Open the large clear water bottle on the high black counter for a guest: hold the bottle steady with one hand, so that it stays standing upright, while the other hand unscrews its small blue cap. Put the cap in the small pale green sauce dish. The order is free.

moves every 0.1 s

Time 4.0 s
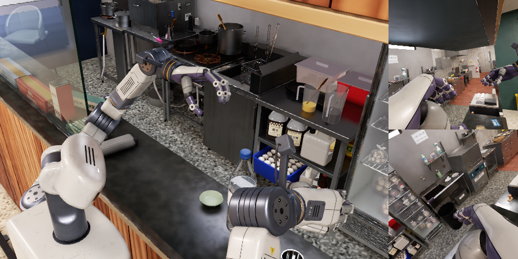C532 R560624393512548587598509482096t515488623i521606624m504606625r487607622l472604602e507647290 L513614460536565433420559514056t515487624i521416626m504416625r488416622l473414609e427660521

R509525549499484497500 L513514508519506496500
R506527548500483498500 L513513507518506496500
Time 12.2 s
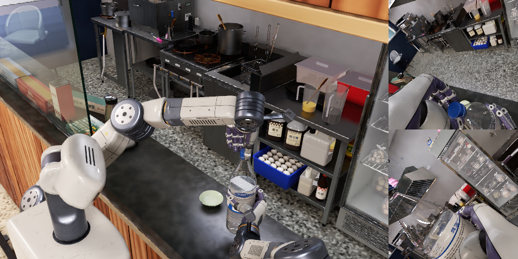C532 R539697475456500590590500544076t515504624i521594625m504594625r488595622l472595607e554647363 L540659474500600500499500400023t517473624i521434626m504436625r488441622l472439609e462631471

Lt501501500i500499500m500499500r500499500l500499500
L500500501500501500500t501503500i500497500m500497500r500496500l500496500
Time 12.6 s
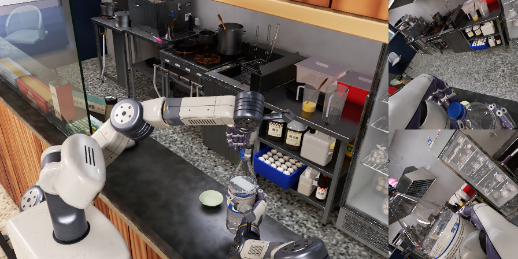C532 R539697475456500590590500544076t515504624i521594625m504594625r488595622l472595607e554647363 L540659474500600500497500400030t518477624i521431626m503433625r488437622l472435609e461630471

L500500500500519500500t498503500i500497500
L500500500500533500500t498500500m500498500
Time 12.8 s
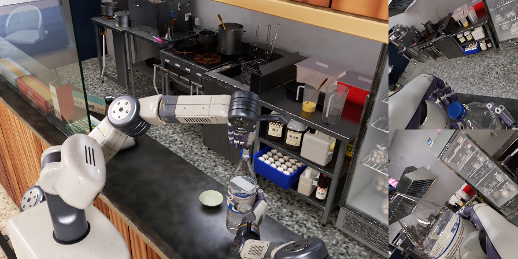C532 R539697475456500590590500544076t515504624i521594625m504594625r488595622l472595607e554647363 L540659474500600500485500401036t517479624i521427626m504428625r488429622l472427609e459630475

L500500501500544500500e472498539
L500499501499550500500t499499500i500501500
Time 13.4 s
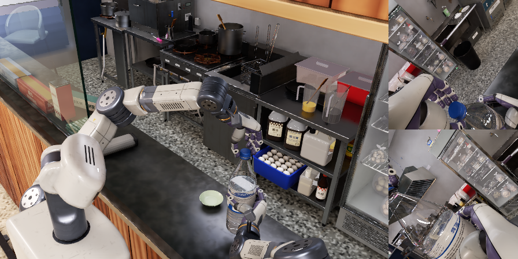C532 R539697475456500590590500544076t515504624i521594625m504594625r488595622l472595607e554647363 L539658474499600501404500471035t515479624i521428626m504428625r488427622l472426609e445636498

L501501500499551500500
L501500501499551500500e508528512
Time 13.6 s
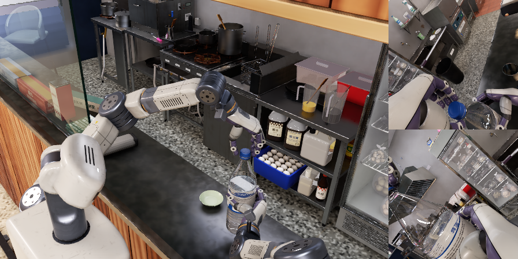C532 R539697475456500590590500544076t515504624i521594625m504594625r488595622l472595607e554647363 L540658474499600501400499507035t515479624i521428626m504428625r488427622l472426609e445642503

L501500500499551500500
L500499500499551500500
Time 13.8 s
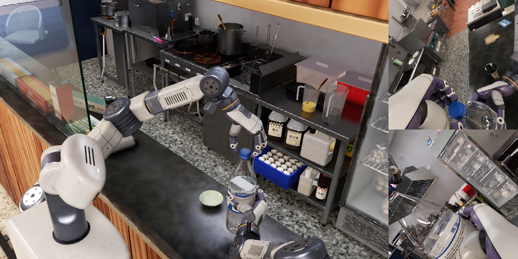C532 R539697475456500590590500544076t515504624i521594625m504594625r488595622l472595607e554647363 L540658474500600500409500542035t515479624i521428626m504428625r488427622l472426609e448647504

L500500499500550500500
L500500499500544500500
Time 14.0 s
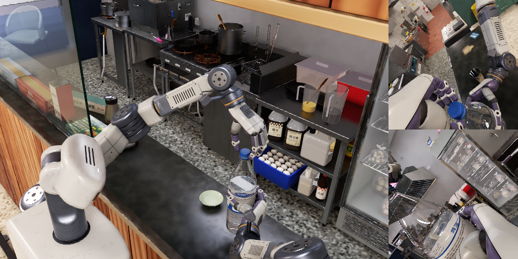C532 R539697475456500590590500544076t515504624i521594625m504594625r488595622l472595607e554647363 L539658475500600500424500565035t515479624i521428626m504428625r488427622l472426609e454651501

L500501499500534500500
L500501499500519500500
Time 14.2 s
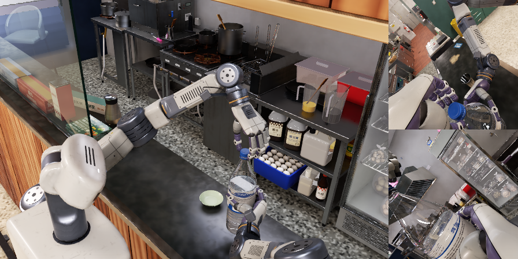C532 R539697475456500590590500544076t515504624i521594625m504594625r488595622l472595607e554647363 L540658474500600500446500584035t515479624i521428626m504428625r488427622l472426609e459651496

L500500500500507500500
hold
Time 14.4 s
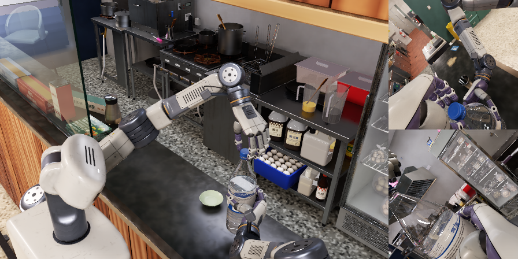C532 R539697475456500590590500544076t515504624i521594625m504594625r488595622l472595607e554647363 L540658474500600500448500585035t515479624i521428626m504428625r488427622l472426609e461651494

hold
Lt500496500i500506500m500505500r500505500l500505500
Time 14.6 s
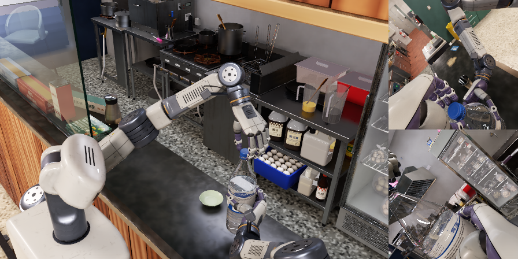C532 R539697475456500590590500544076t515504624i521594625m504594625r488595622l472595607e554647363 L539658474500600500448500585035t515479624i521428626m504428625r488427622l472426609e461651494

hold
Lt500496500i500506500m500505500r500505500l500505500
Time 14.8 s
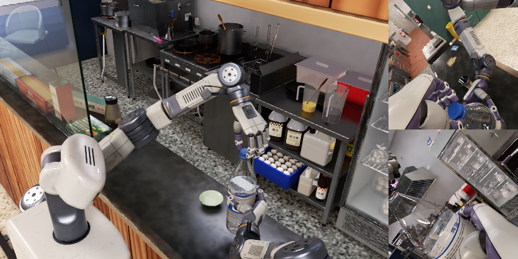C532 R539697475456500590590500544076t515504624i521594625m504594625r488595622l472595607e554647363 L540658474500600500448500585028t515476624i521433626m504433625r488432622l472430609e461651494

Lt500496500i500502500m500505500r500505500l500505500
Lt500501500m500505500r500505500l500505500
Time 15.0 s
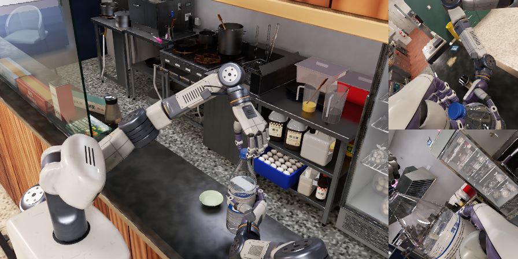C532 R539697475456500590590500544076t515504624i521594625m504594625r488595622l472595607e554647363 L540658474500600500448500585026t515475624i521433626m504434626r488435622l472433609e461651494

Lt500499500i500504499m500501500r500507500l500507500
Lt501487497i500510497m501503498
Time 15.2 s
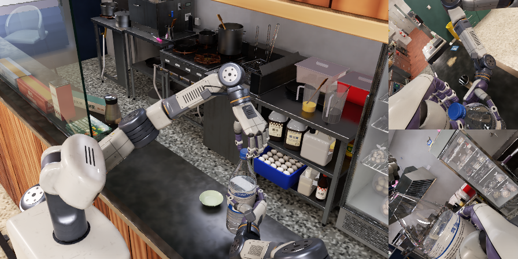C532 R539697475456500590590500544076t515504624i521594625m504594625r488595622l472595607e554647363 L540658474500600500448500585026t515476624i521434626m504435626r488439622l472437609e461651494

Ri500480501m501488500r500494500l499499500 Lt502474492i499515495m501506497
L499500501500498500500t503471490i499517495m501507497
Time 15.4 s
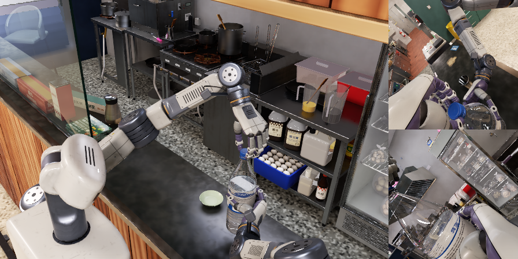C532 R539697475456500590590500544076t515503624i521594625m504594625r488595622l472595607e554647363 L540658474500600500448500585024t516474624i521435625m504435625r488440622l472438609e461651494

L500500500500490500500m500508497r500501500l500501500e490498511
L500500500500479500500i499518495m500509497
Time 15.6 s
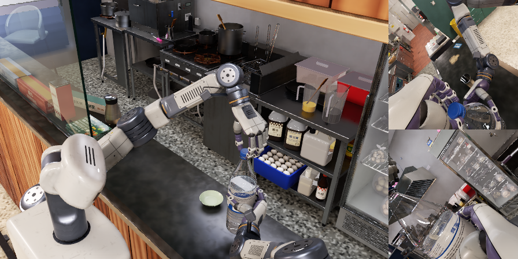C532 R539697475456500590590500544076t515503624i521594626m504594626r487595621l472595607e554647363 L540658474500600500440500580023t515473624i521434626m504435625r488441622l472439609e459651496

L500499500500466500500i499518494
L499499501500456500500
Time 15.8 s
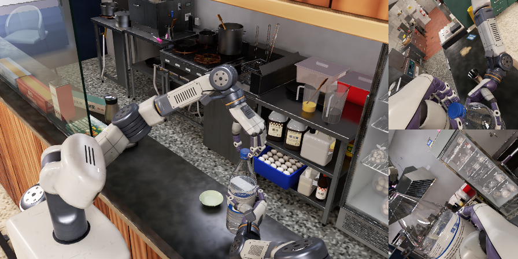C532 R539697475456500590590500544076t515503624i521594626m504594626r487595621l472595607e554647363 L540658474499600500421500561023t515473624i522435626m504435625r488441622l472439609e455650500

L500499500500450500500e471483515
L500499500500449500500t503472489i499519493
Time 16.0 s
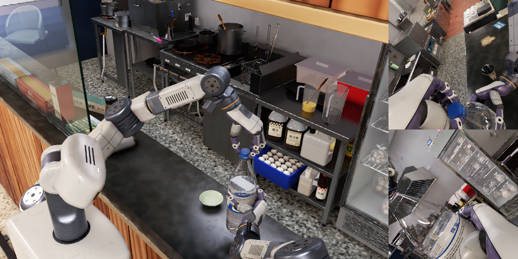C532 R539697475456500590590500544076t515503624i521594626m504594626r487595621l472595607e554647363 L540658474499600500404499530023t515472624i522435626m504435625r488441622l472439609e449648504

L500499500501448500500t504469488i498520493m501510496
L500499500501449500500e491470485
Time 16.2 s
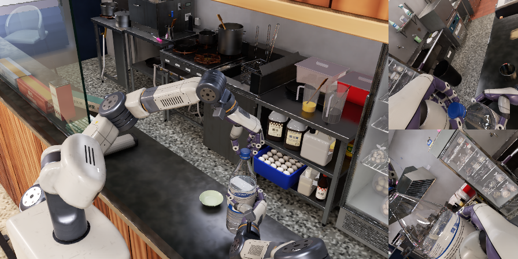C532 R539697475456500590590500544076t515503624i521594626m504594626r487595621l472595607e554647363 L540658474499600500400499494022t515472624i521435626m504435625r488441622l472439609e445642503

L500499500500449499500
L500498500500448499500
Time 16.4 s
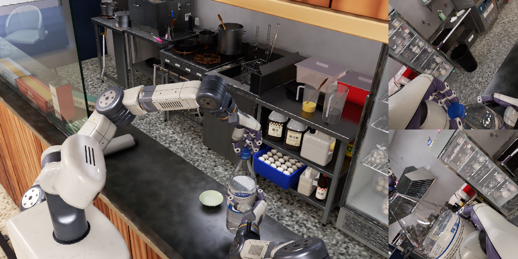C532 R539697475456500590590500544076t515503624i521594626m504594626r487595621l472595607e554647363 L540658474500600500409500459023t515472624i521434626m504435625r488441622l472439609e444636499

L500498500500448500500e514475463
L500498500500448501500
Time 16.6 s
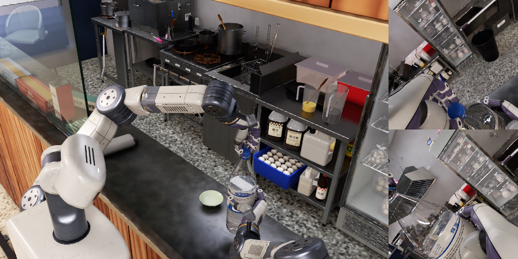C532 R539697475456500590590500544076t515503624i521594626m504594626r487594621l472595607e554647363 L540658474500600500430500429023t515472624i521434626m504435625r488441622l472439609e447631492

L500498500500448500500
L499498500501450500500e528495454
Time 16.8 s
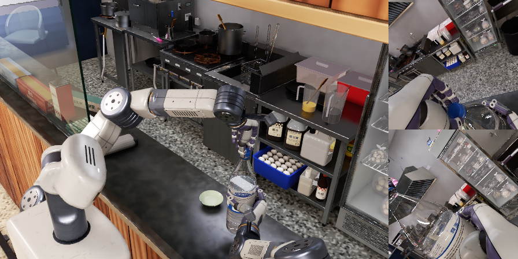C532 R539697475456500590590500544076t515503624i521594626m504594626r487594621l472595607e554647363 L540658474500600500460500408023t515472624i521434626m504435625r488441622l472439609e452629484

L499498500501457500500
L499498499500467500500
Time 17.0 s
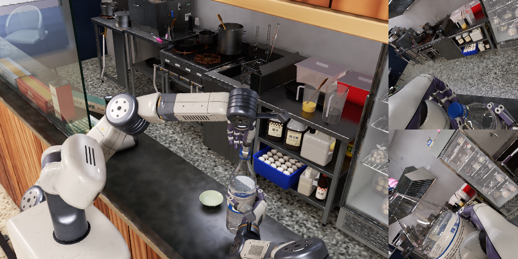C532 R539697475456500590590500544076t515503624i521594626m504594626r487594621l472595607e554647363 L540657474500600500482500402023t516472624i521434626m504435625r488441622l472439609e458628475

L499500500500481500500
hold
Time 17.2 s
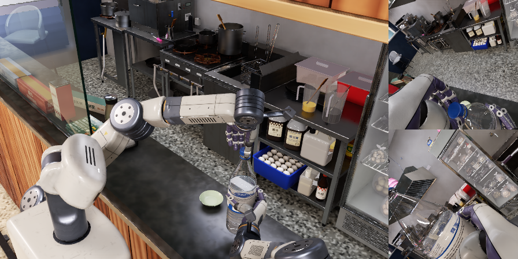C532 R539697475456500590590500544076t515503624i521594626m504594626r487594621l472595607e554647363 L540657474501600500499500400023t516472624i520434626m504435625r488441622l472439609e461630470

hold
Rt501538495i500481500m500490499r500494501
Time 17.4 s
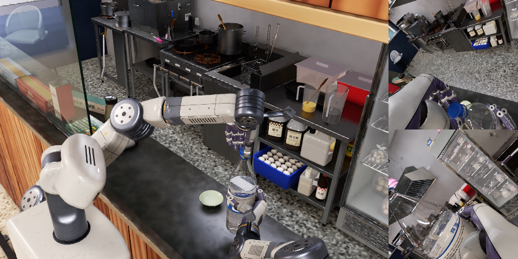C532 R539697475456500590590500544076t515503624i521594626m504594626r487594621l472595607e554647363 L540657474500600500499500400023t516472624i520434626m504435625r488441622l472439609e461630470

L500500500
L500496500
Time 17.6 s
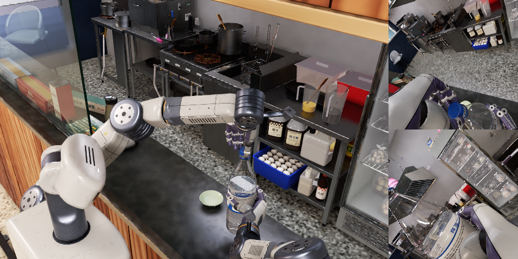C532 R539697475456500590590500544076t515503624i521594626m504594626r487594622l472595607e554647363 L540657474500600500499500400023t516472624i520434626m504435625r488441622l472439609e461630470

L499491500
L496485503501503500500
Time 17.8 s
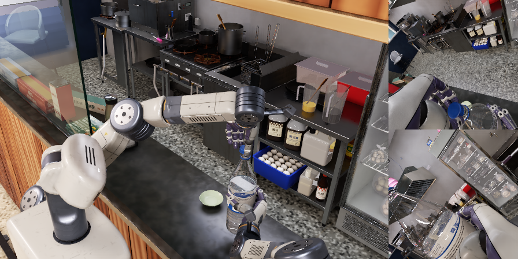C532 R539697475456500590590500544076t515503624i521594626m504594626r487594622l472594607e554647363 L540655474500600500499500400023t516472624i520434626m504435625r488441622l472439609e461630469

L493483507502506499500
L485488517504509497500e474485523
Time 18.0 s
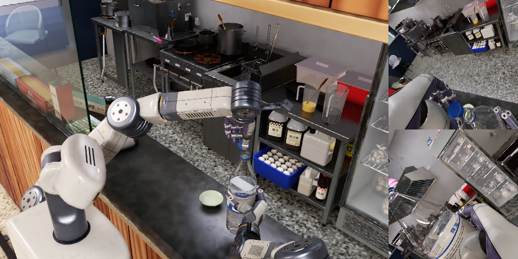C532 R539697475456500590590500544076t515503624i521594626m504594626r487594622l472594607e554647363 L538651476501600502494502400023t516472624i520434626m504435625r488441622l472439609e460628470

L477497525506513496500
L471508531507516496500
